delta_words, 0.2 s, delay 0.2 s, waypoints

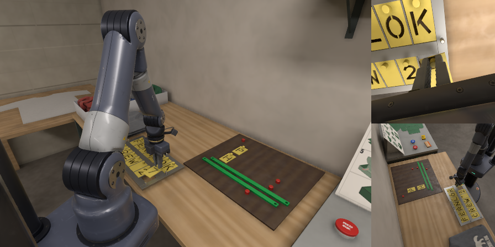R -125 557 722, 0 100 0, 74 0 -67, 11. Base. Camera 625, -1 45 89, 100 1 0

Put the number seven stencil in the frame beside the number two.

R left 21 down 30 away 1 cw 8 close 4 B499500500
